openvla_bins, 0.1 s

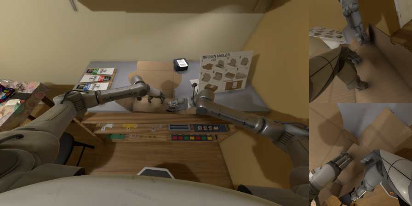R 97 11 720, -97 12 22, 24 25 94, 104, tips 9 -10 133, 25 111 135, 7 113 135, -11 114 131. L 8 -8 826, 1 50 87, -100 5 -2, 72, tips 12 -10 134, 25 -97 135, 7 -98 135, -12 -100 131. Base. Head 5 53. Camera 1492, 0 -60 -80

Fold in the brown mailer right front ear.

128 129 128 128 128 128 255 128 128 128 128 128 128 128 128 128 128 128 128 128 128 128 128 128 128 190 128 128 128 128 128 128 128 128 128 128 128 128 128 128 128 128 128
